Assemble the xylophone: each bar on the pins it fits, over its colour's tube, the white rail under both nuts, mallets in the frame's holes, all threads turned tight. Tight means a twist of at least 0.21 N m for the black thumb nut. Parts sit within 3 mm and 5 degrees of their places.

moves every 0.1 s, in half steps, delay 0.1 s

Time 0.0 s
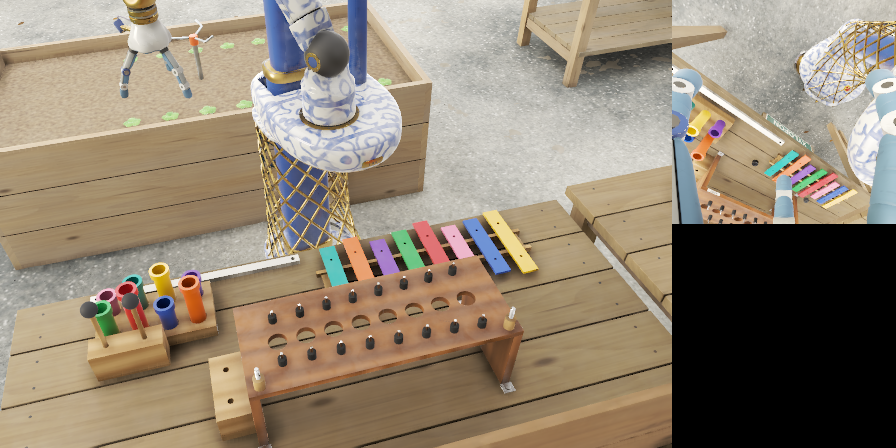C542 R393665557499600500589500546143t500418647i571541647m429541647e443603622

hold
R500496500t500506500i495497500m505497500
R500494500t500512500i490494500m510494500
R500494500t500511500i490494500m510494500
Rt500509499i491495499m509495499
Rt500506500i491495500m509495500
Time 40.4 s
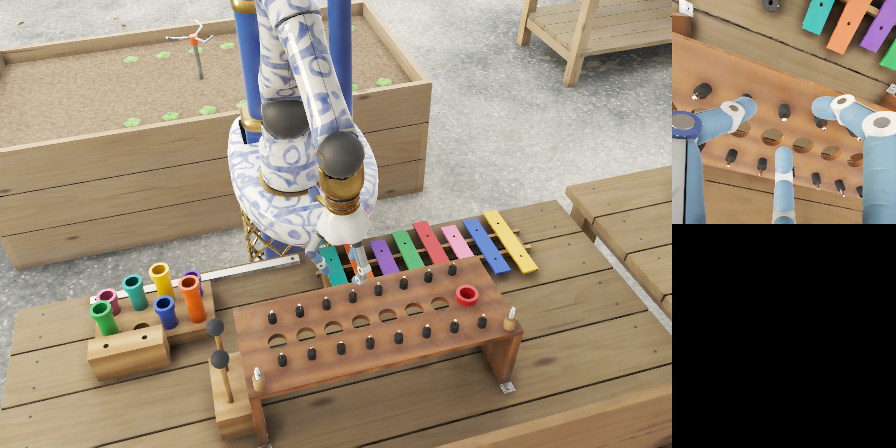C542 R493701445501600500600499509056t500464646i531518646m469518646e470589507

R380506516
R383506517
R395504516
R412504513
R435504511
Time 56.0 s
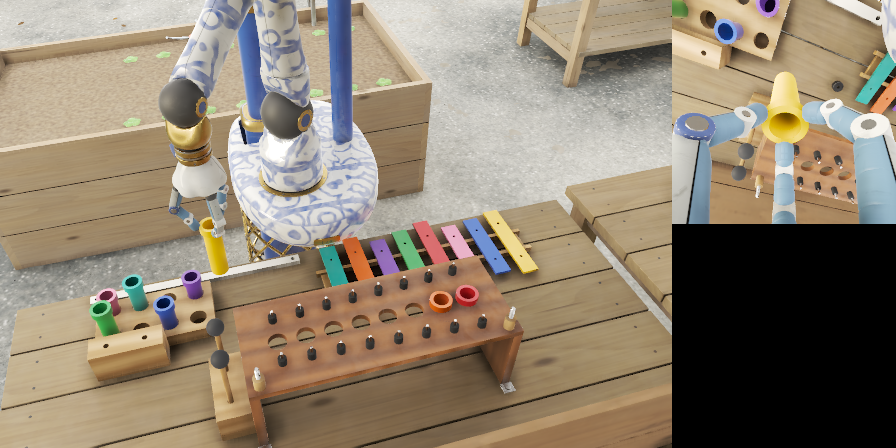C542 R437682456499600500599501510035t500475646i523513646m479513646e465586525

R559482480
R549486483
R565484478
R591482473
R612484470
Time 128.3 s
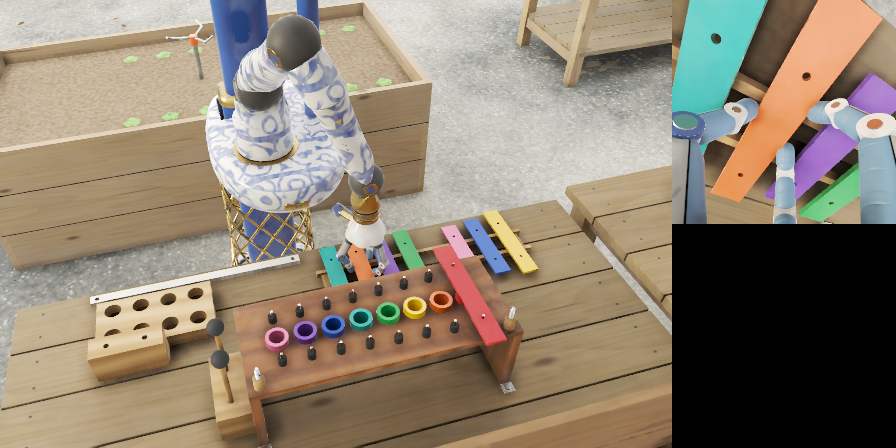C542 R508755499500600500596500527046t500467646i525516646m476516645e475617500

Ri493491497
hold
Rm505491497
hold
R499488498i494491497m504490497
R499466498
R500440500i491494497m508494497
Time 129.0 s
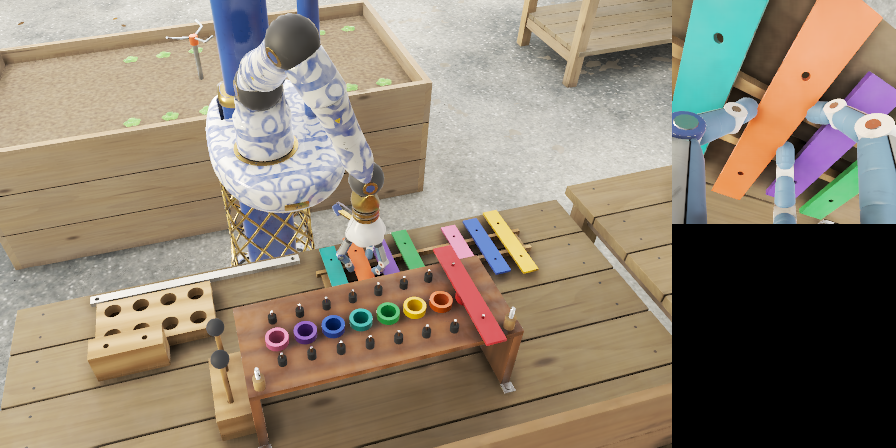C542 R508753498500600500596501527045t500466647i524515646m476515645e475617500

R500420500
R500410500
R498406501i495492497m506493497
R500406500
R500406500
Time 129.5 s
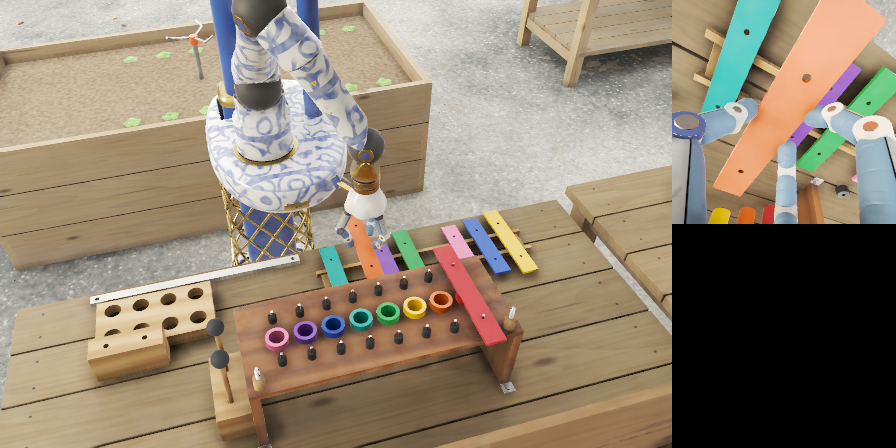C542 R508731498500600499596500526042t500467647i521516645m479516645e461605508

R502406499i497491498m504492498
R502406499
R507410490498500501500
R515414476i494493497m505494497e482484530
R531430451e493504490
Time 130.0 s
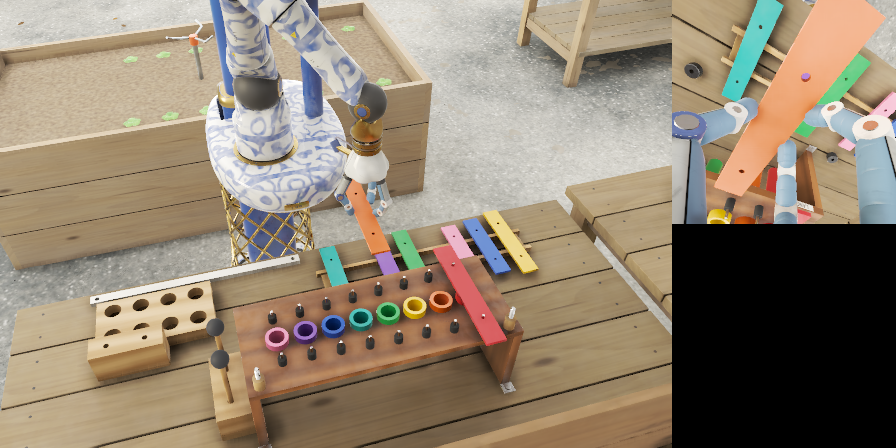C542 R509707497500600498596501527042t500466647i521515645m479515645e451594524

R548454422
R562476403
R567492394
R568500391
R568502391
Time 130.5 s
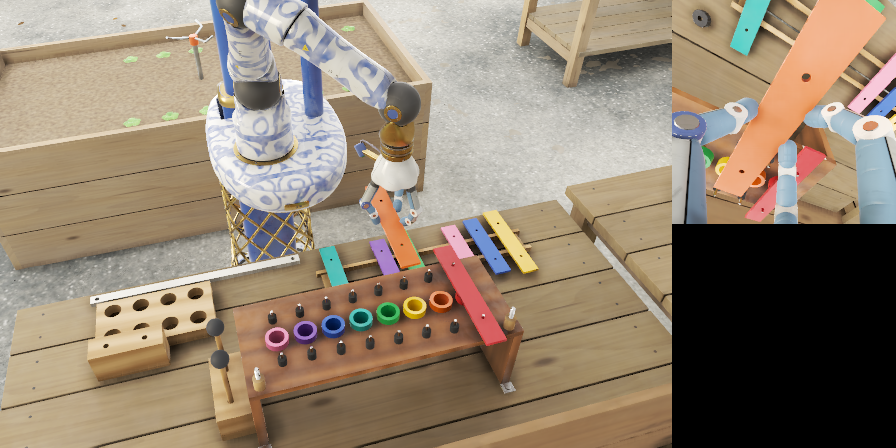C542 R522698475499600500596501526041t500467647i521516645m480516645e454601511

R570502390496500500500
R570502390
R565510399
R554526415
R537538440
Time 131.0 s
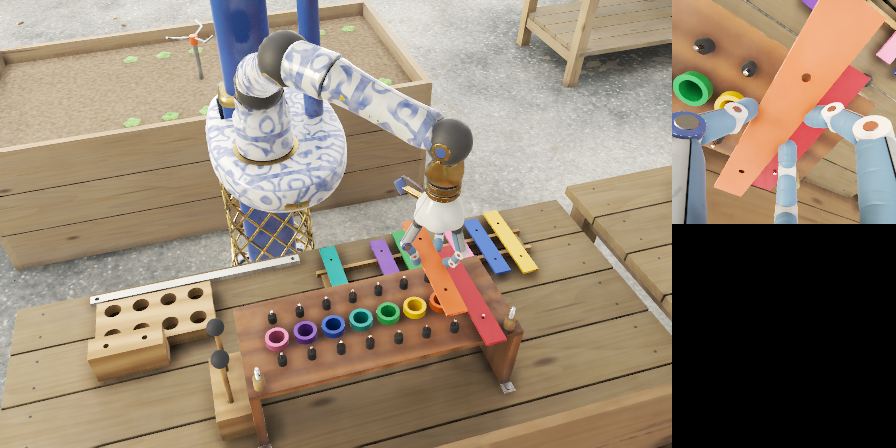C542 R539700448499600499596502526041t500467647i521516645m480516645e471622495

R518544470
R507536490
R501518497
hold
hold
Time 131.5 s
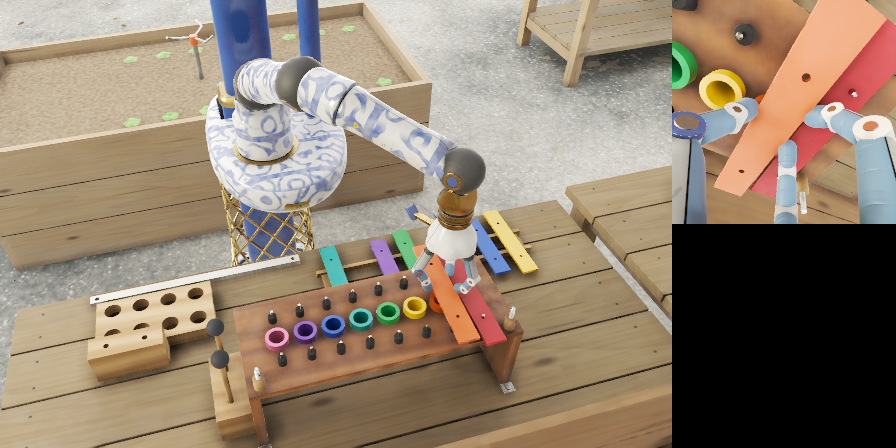C542 R543708442499600498596502527041t500467647i521516645m480516645e479632491

hold
R498500501496498500500
R496504502491498500500e487490499
R495506502491500500500
R496506502
R498508501498500501500
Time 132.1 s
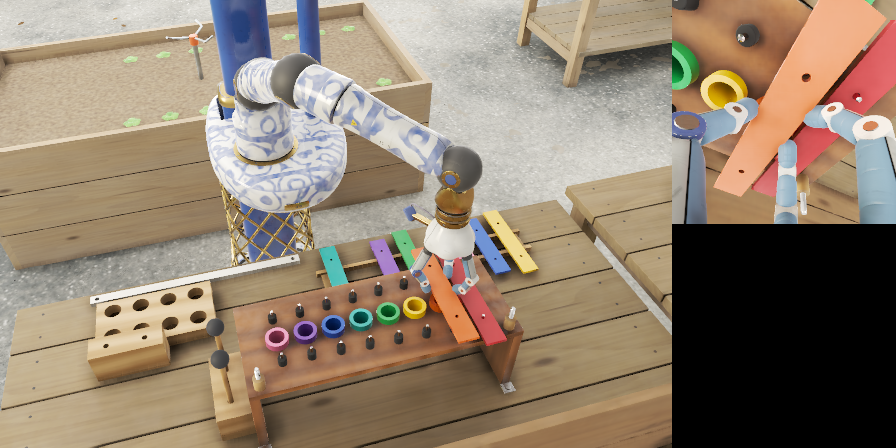C542 R542709442499600493596503527041t500467647i521516645m480516644e476630491

R498508501
R500508500
R500508500
R500510500
R500508500
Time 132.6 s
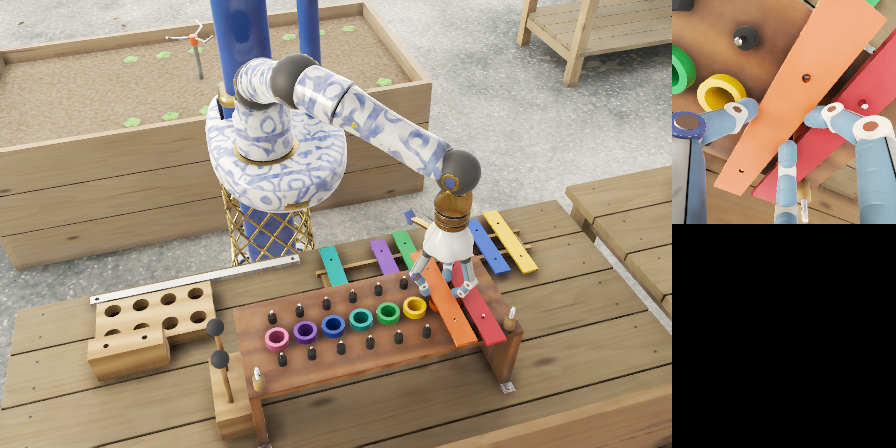C542 R542712442499600493596503527041t500467647i520516645m480516644e476631491

R500506500
hold
hold
hold
Rt500506498i498497499m502497499
Rt500499500i500500501m501500500
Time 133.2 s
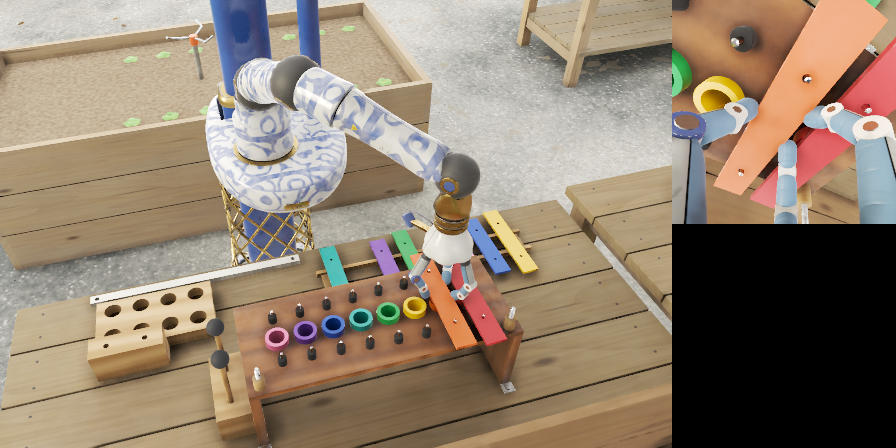C542 R542713442499600493596503527041t500467647i520516644m480516644e476631491

Ri501500500m499500500
Rt500499500i502501500m498501500
R500502500t500498500i503502500m497501500
Rt500497500i504502500m497501500
Ri505502501m496501500
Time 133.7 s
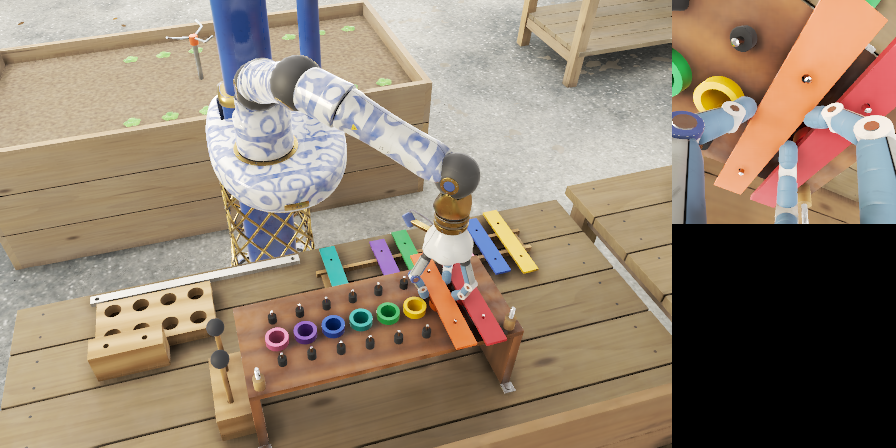C542 R542713442499600493596503527044t500464647i520516644m479517644e476631491

Rt500500499i505503501
Rt500501499i505503501m497501500
Rt500501500i506503501
R501490502
R501468502i506503502m499501501
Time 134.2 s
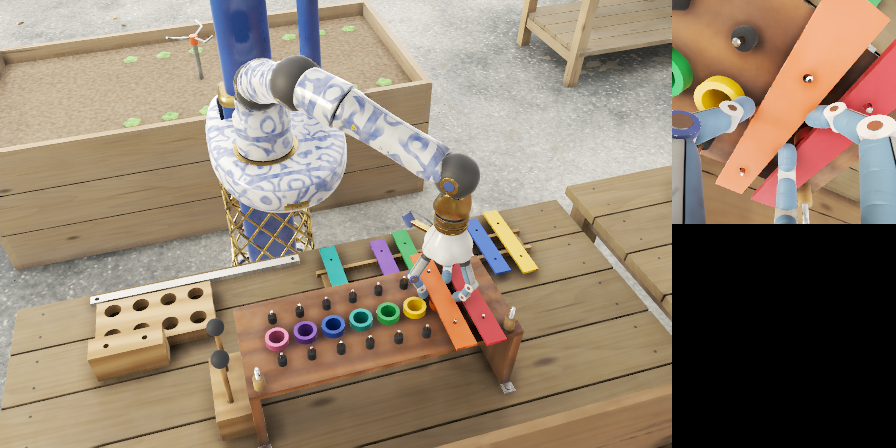C542 R542713442499600493596503527048t500463646i522517644m476518644e476631491

R504446509t500497500i513505502m493503501
R513432520i510503502m492502502
R531444545i506501501m493501501
R550472574503500501500m495500501
R563496593i500499500
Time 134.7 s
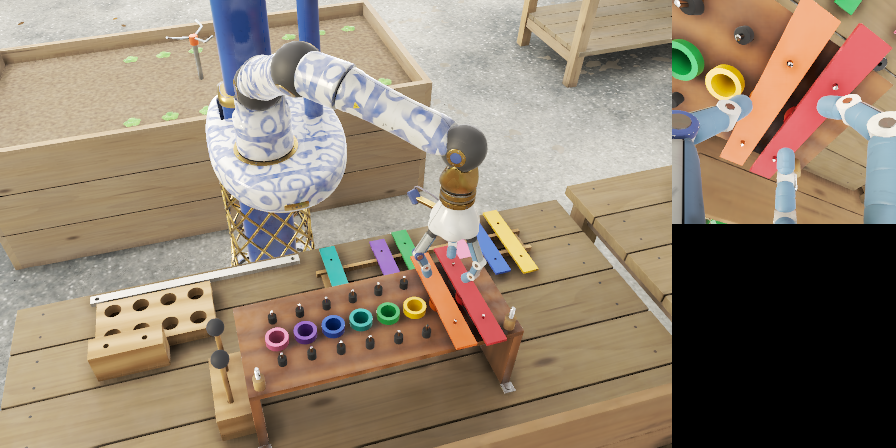C542 R545701447499600493596503527063t500460647i535521646m468520646e478626495

R569508601
R569514603504500498500
R569518603
R566528600504500498500e545512522
R565540598e548520520
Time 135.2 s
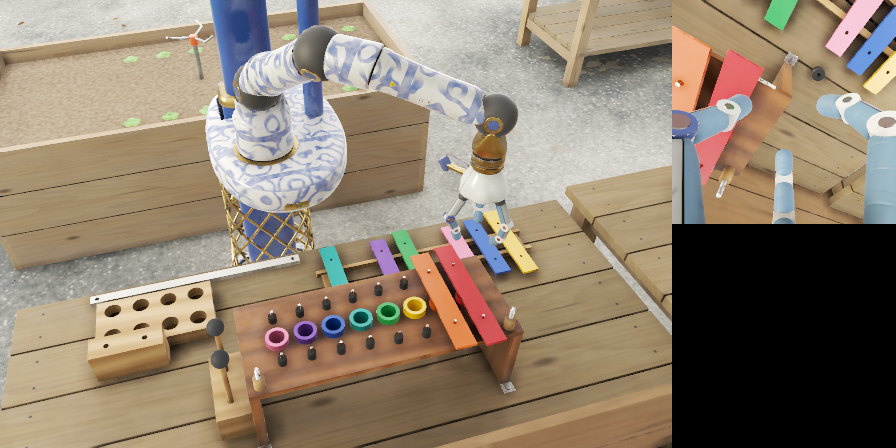C542 R563702472499600495596503527064t500460647i535521646m466520646e488623502

R562556591504500498500
R557570584
R553578580504500498500
R553578580504500498500
R554580579
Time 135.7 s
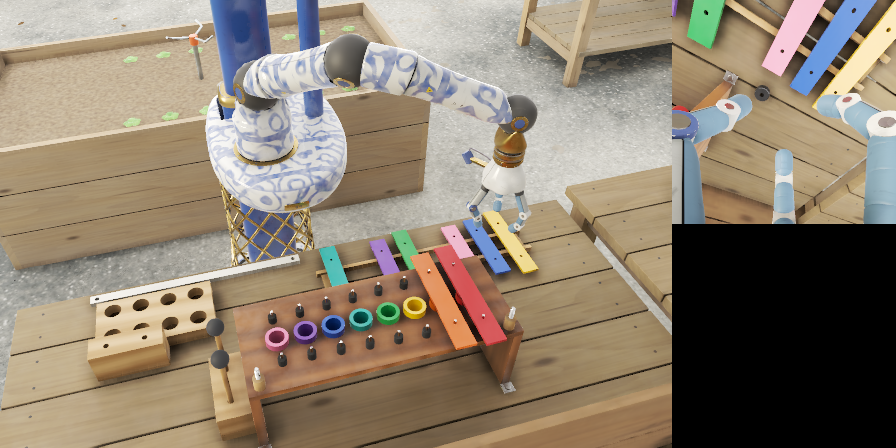C542 R579718496499600497596502527064t500460647i535520646m466520646e502631508

R554580579502500499500
R552578578504500498500
R551576576
R544566564
R532548547
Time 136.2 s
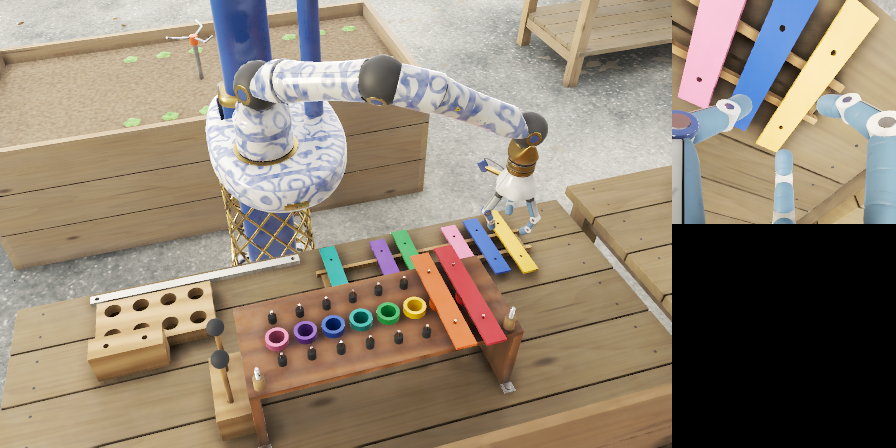C542 R593739516499600500596501527064t500460647i535520646m466520646e517647517

R518526527
R507510510
R501502502
R499498498502500499500
hold
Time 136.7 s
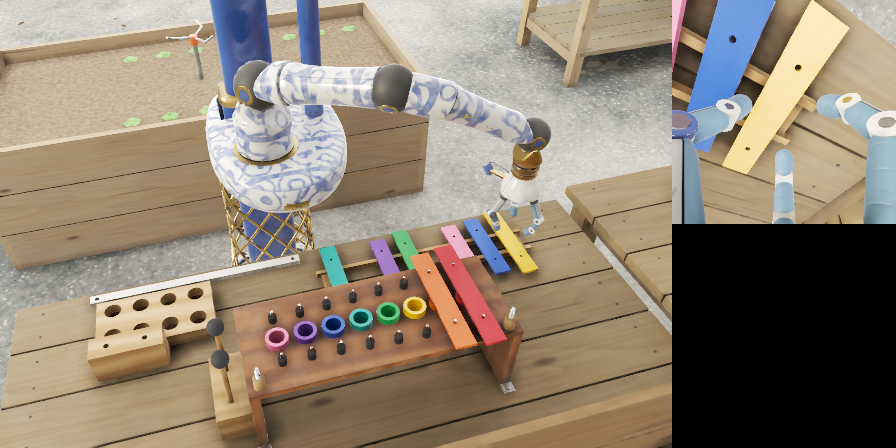C542 R597746523500600499596501527064t500460647i535520646m466520646e521653522

hold
R500518500
R500536500
R502544499
R500538500
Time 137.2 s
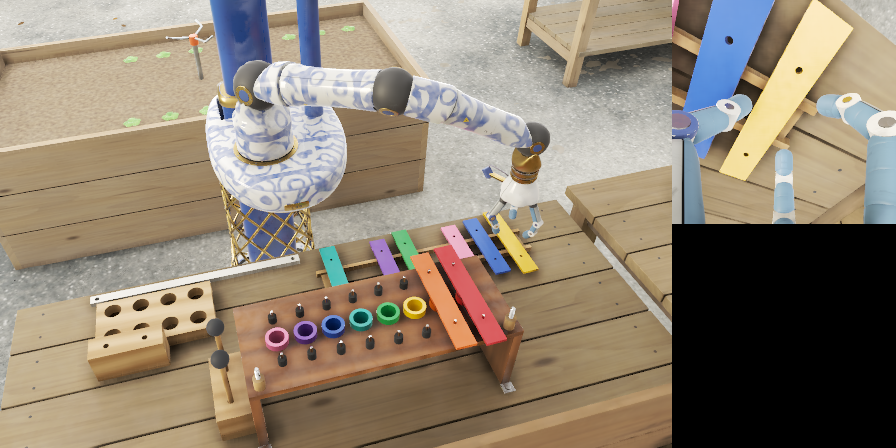C542 R597750523500600500596500527064t500460647i535520646m466520646e522655522

R498522501
R500508500
hold
Rt500503500i498498500m501499500
Rt500509500i493496500m506496500
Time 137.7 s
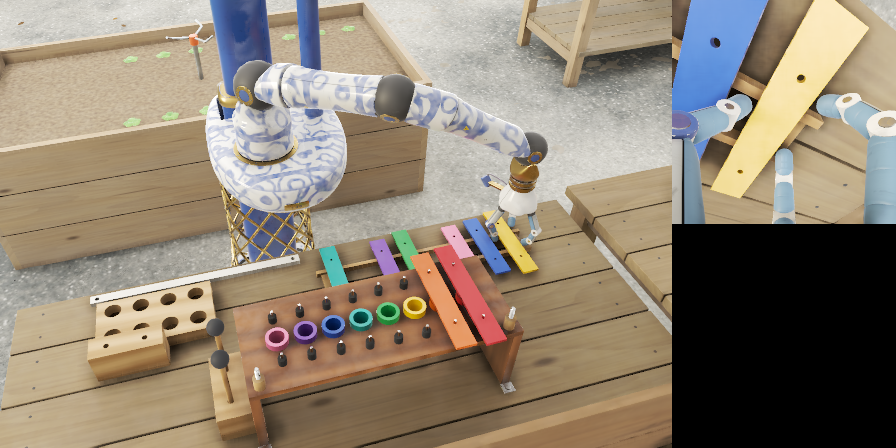C542 R597755523500600500596500527063t500460647i535520646m467519646e523659523

Rt500512500i490494500m510494500
Rt500506500i490494500m510494500
Rt500497499i490494500m499501500
Rt500506498i498497499m502497499
Rt500512496i496496497m505495497
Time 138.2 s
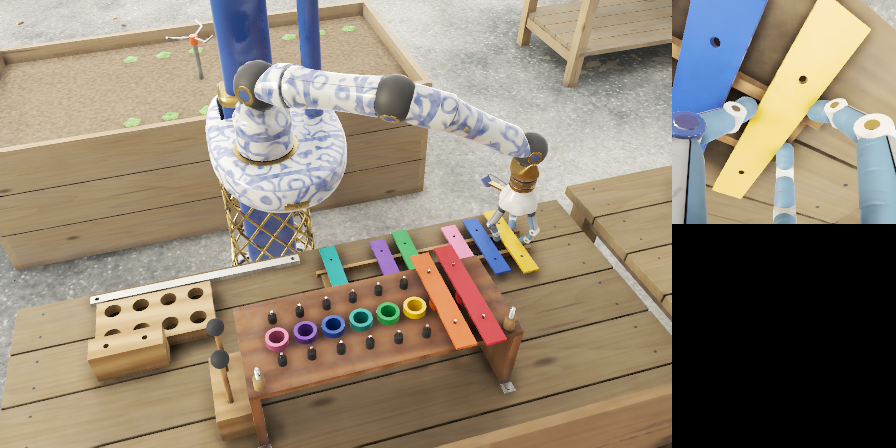C542 R597755523500600500596500527049t500464647i525516647m473517647e523659523

Rt500515496i494494496m511493496
Ri493492496
Rm508492497
Rt500511497m504491498
hold
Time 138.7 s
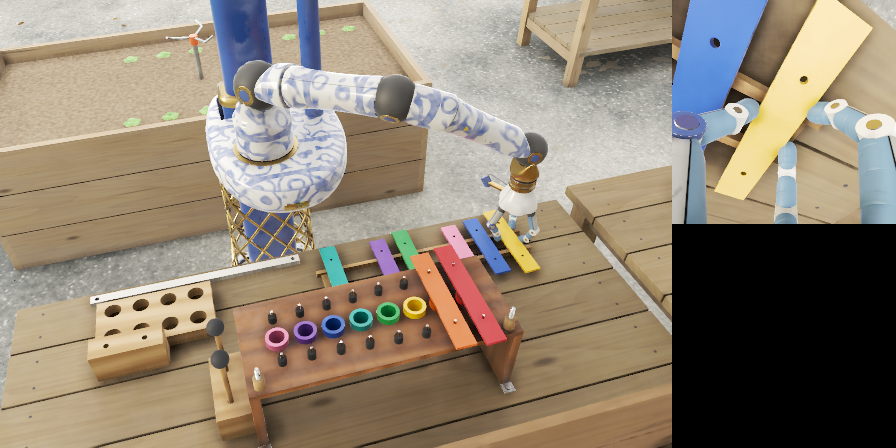C542 R597755523500600500596500527045t500467646i525516646m477517645e523659523

hold
R499478498i495491497m503490497
R497456499e491474491
R492432492e485458485
R484418483i497491498e476444480
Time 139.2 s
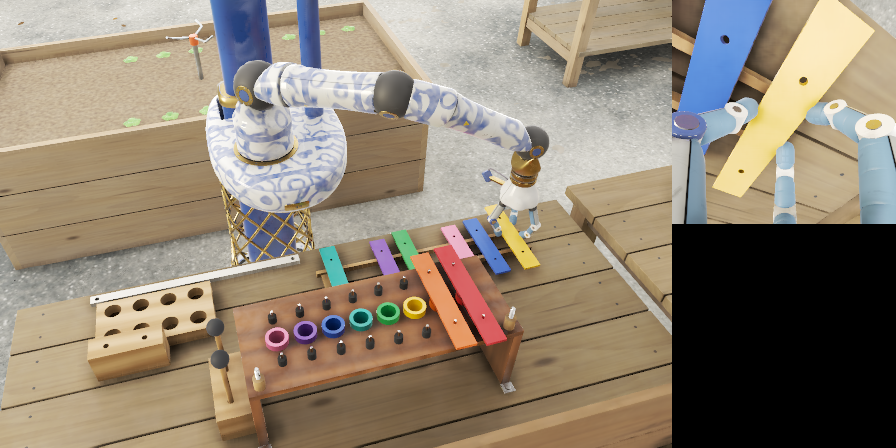C542 R597749523500600500596500527045t500466647i524516645m476515645e522656522

R470412463
R455412443
R445416430
R442418427498500501500t500513496i498492498m502491498
R440420428
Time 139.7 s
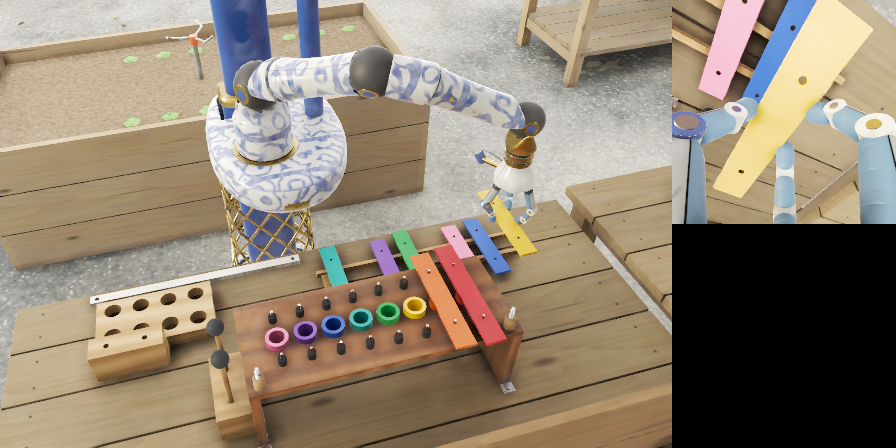C542 R587727510500600500596500527045t500466647i524515645m476515645e511639514

R440420428
R442420427
R445424430
R452442440i499491498m502491498e456476480
R460462450499500503500e466486482
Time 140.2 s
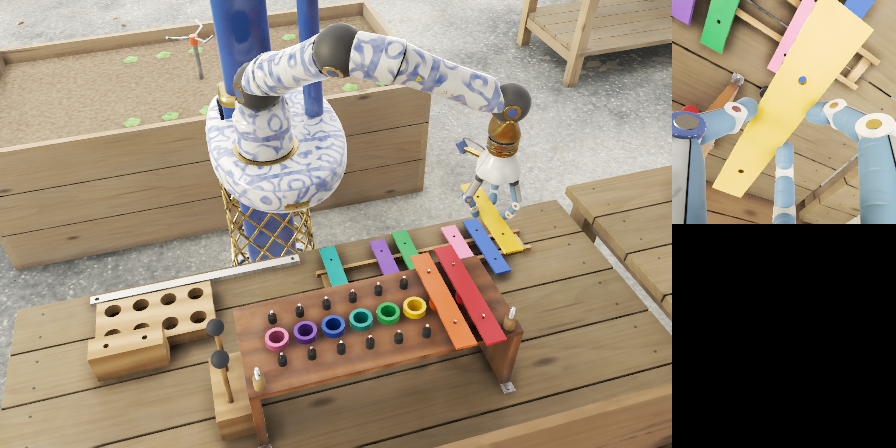C542 R572707492501600499596500527045t500466647i524515645m476515645e495624507

R469480459
R470488461
R456492445i492495497m508495497
R441492426
R428490412498500501500
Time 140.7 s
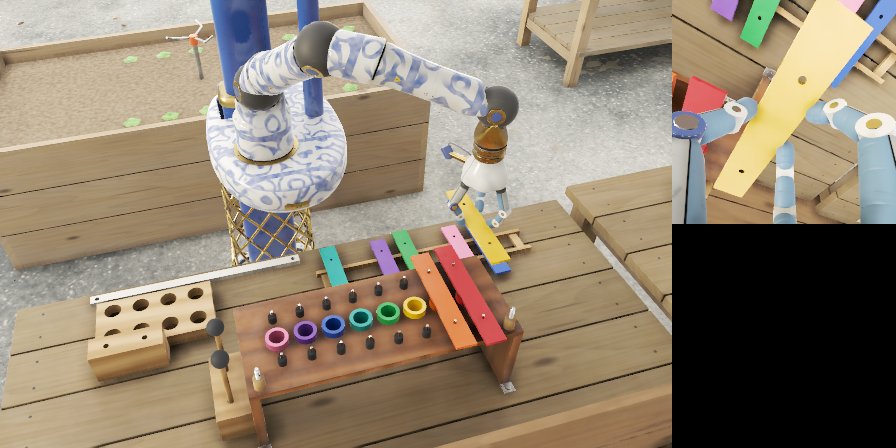C542 R562703479500600499596501527044t500466647i524516645m477516645e487622503

R424490407
R424490407i495493498m505492498
R426492406
R425492404
R426494408498500501500e461518471
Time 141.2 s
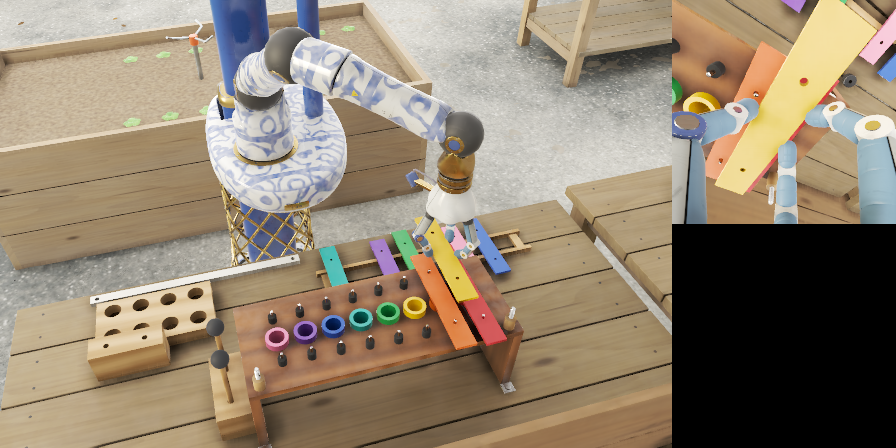C542 R542700454499600499596501527042t500467647i522516645m479516645e474621496

R437508423
R452526440i496492498m504492497
R473536464
R489536485
R497524499
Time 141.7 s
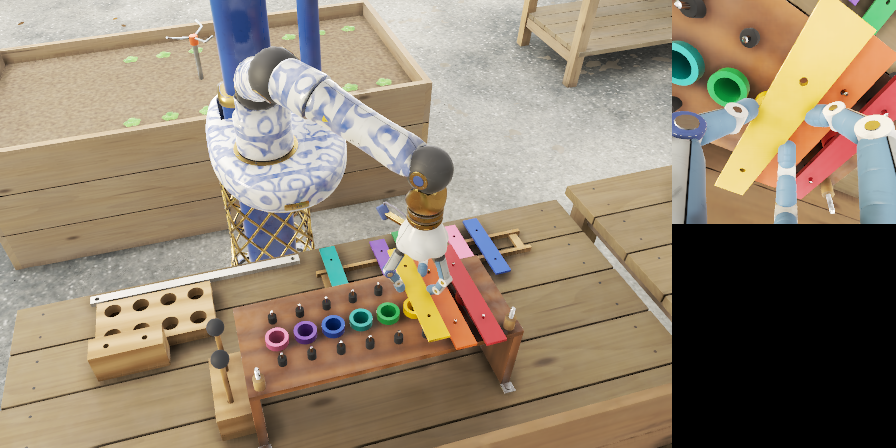C542 R530706438499600498596501527042t500467647i522516645m479516645e467627490

hold
hold
R500498500
Ri496491497m503491497
R500502500496500500500
R501506502494500501500
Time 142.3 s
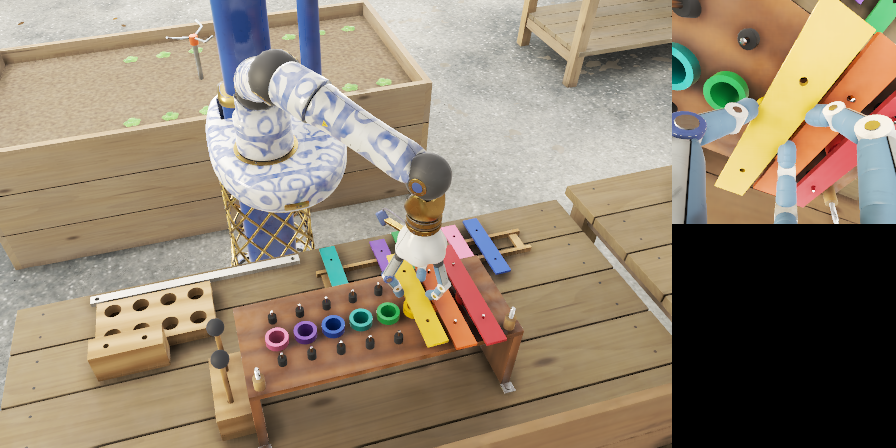C542 R529708438499600498596501527042t500467647i522516645m479516645e467628490

R501508502496502500500
R500508500i497491498
R499508498
R500508500
R501508502
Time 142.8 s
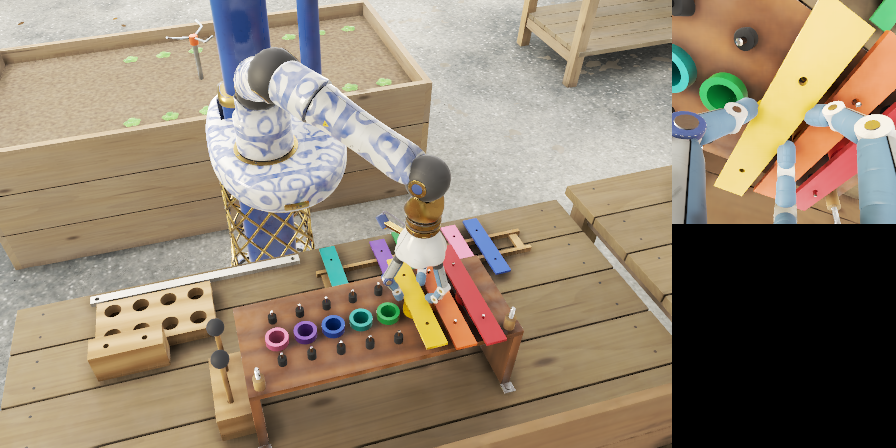C542 R530710438499600495596502526042t500466647i522515645m479515645e467627490

R500508500i494494498m505494498
R500508500
R500508500
hold
hold
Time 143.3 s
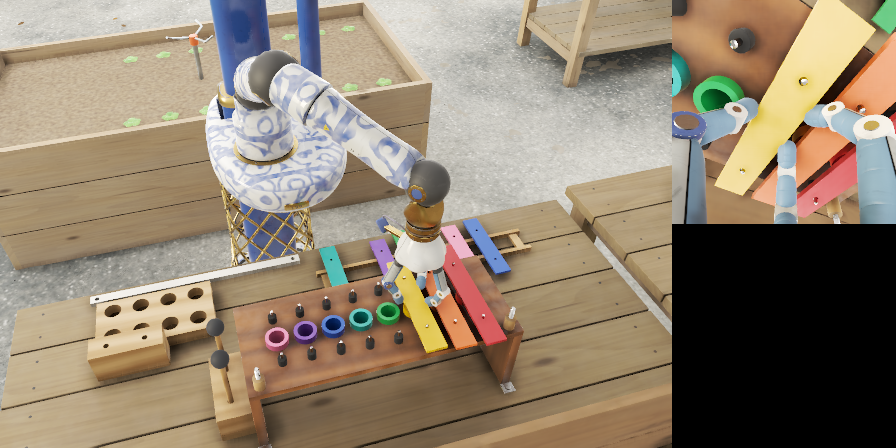C542 R530713438499600495596502526042t500467647i521516645m479516645e467628489

hold
R500500500t500506499i498497499m502497499
Rt500501500i500500501m500499500
Rt500499500i501501500m499500500
Rt500499500i502501500m498501500
Rt500498500i503501500m498501500
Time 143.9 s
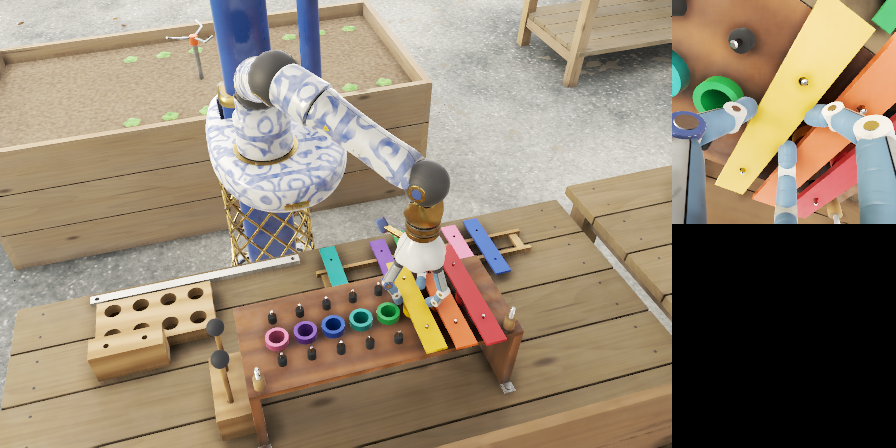C542 R530713438499600495596502526044t500465647i522516645m479516645e467628489

Rt500498499i503502500m497501500
Rt500498499i504502500m497501500
Rt500500499i504503500m497501500
Rt500501500i504503501m497501500
Ri504503501
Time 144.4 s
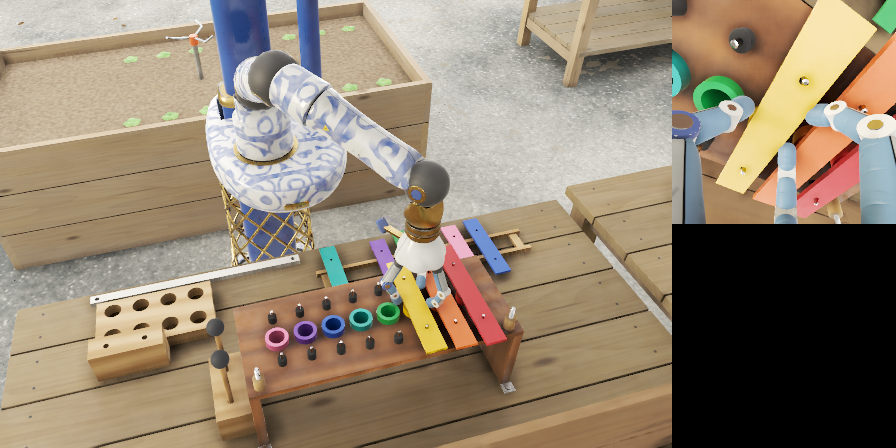C542 R530713438499600495596502526048t500463646i523516644m476517645e467628489

R501490502
R501470502i505503501
R501448508t500496500i511505502m493503501
R503434521i509503501
R503442547i506501501m493502501
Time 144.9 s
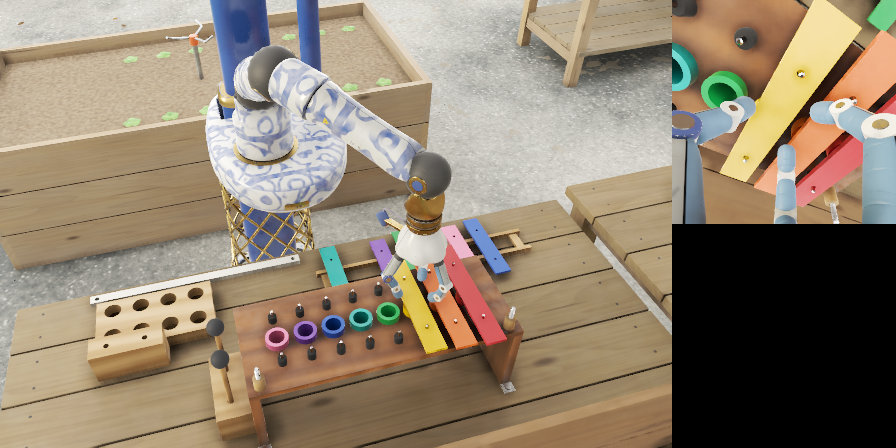C542 R530707439499600495596502526054t500463647i529520645m473519645e467625491

R506470578m496500501
R510496603e485454535
R513510614503500501500
R513514614504500500500
R511514609m499500500
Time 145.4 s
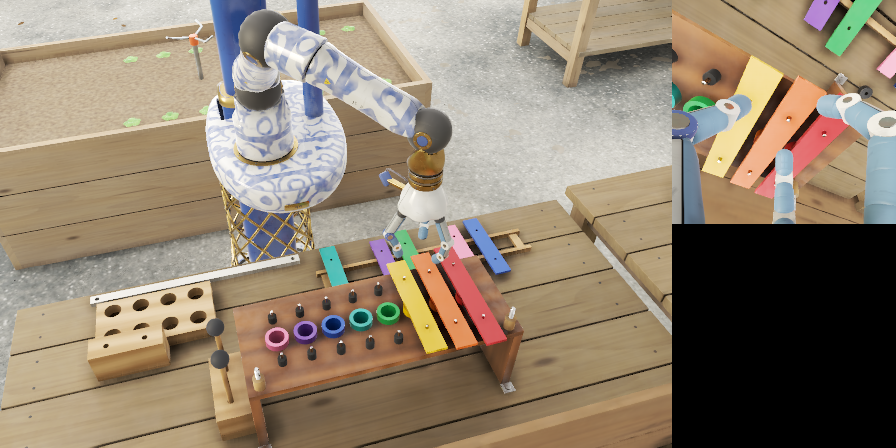C542 R532701460499600495596502526064t500460647i535521646m466520646e464613500

R508514588
R505512561504498500500
R505518546
R506532548
R506554558502500499500
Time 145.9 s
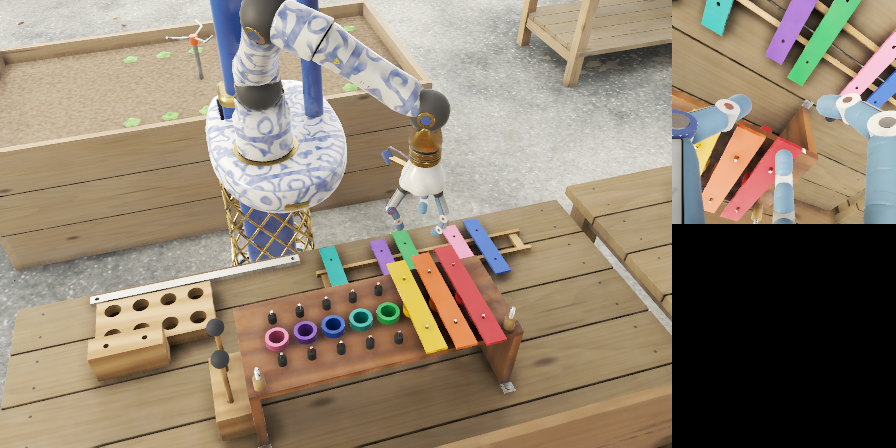C542 R534704480499600497596501527065t500460647i535521646m465520646e465607507

R508576567504500498500
R507592565e537524484
R507602560e544534481
R505604555502500499500
R506602552
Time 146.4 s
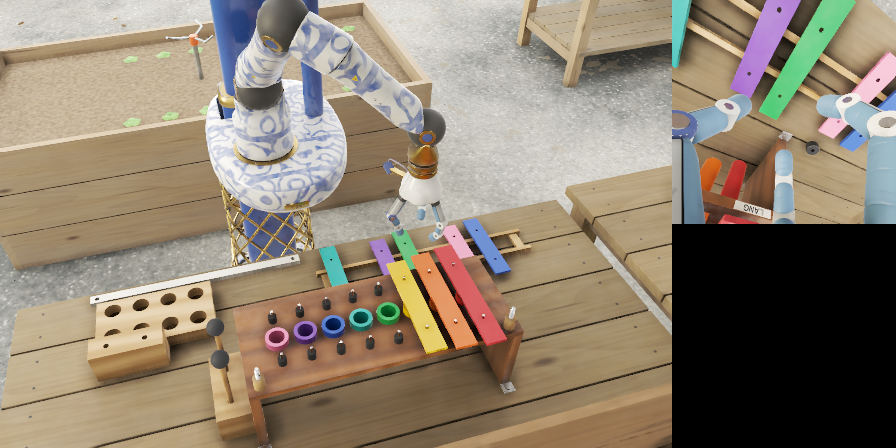C542 R536725496500600498596501527065t500460647i535521646m465520646e473611505

R504588544502500499500
R504566533
R502540519
R500516509
R498502501
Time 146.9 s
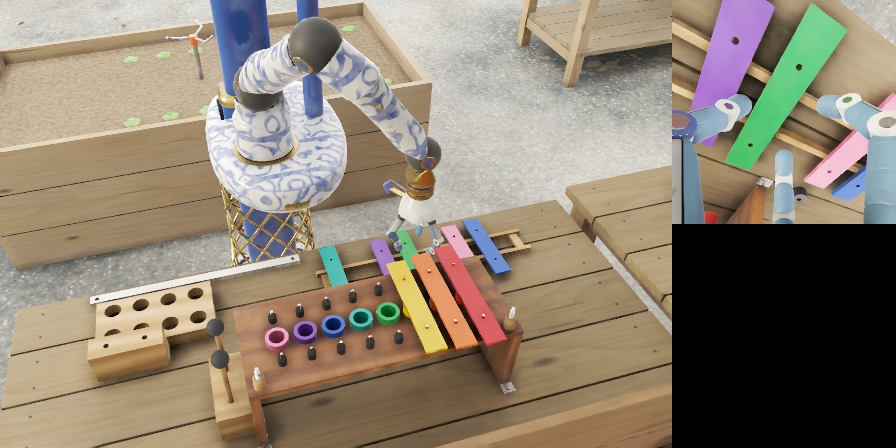C542 R538746507500600500596500527065t500460647i535521646m465520646e485620503

hold
hold
hold
R502518499
R504538498
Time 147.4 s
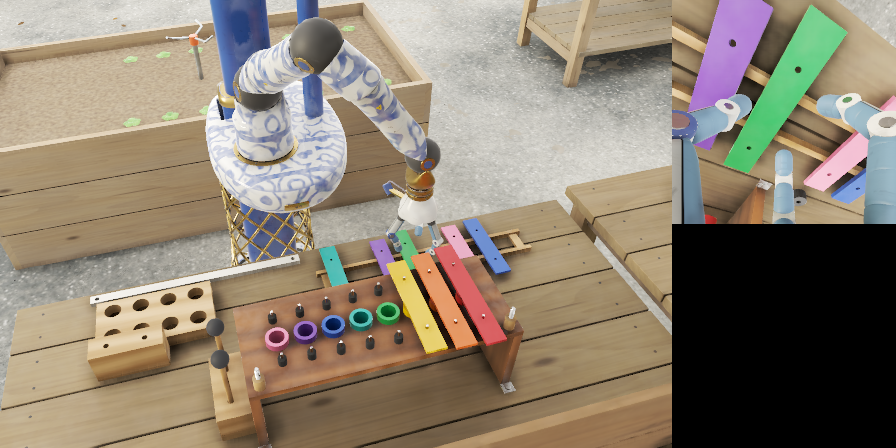C542 R537746507500600500596500527065t500460647i535521646m465520646e485620503

R504544500
R500538500
R498522501
hold
R500502500m498500501
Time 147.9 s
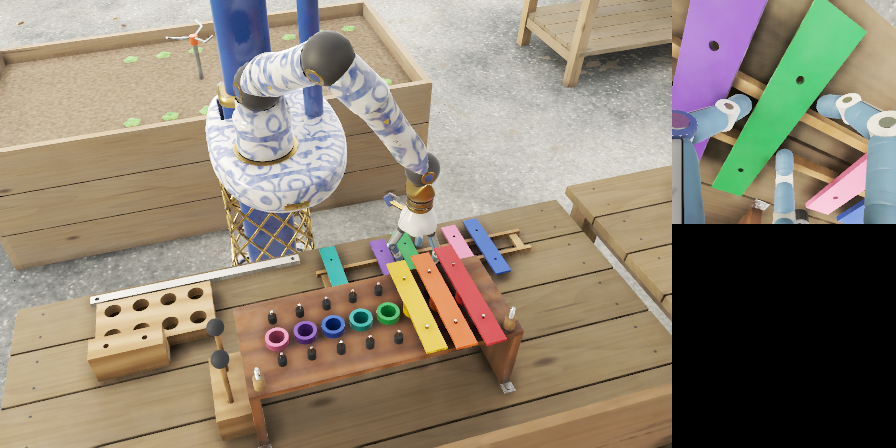C542 R538755507500600499596500527064t500460647i535521646m467520646e490626502

Rt500503500i498498500m501499501
Rt500508500i494496500m506496501
Rt500512500i490494500m509494500
Rt500509500i490494500m510494500
Rt500497500i490494500m503498500
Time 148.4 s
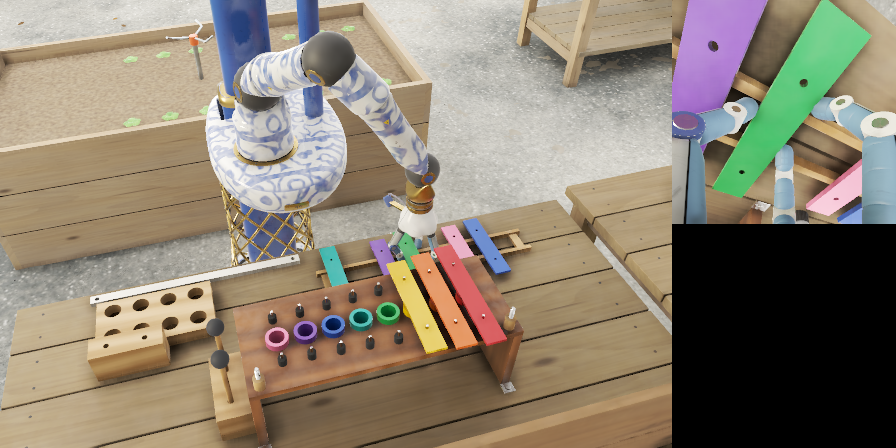C542 R538755507500600499596500527051t500467647i529518647m472517647e490626502

Rt500504499i499497499m502497499
Rt500509497i496495497m505494497
Rt500515496i493494496m510492496
Ri492493496m509492496
Rm507492496
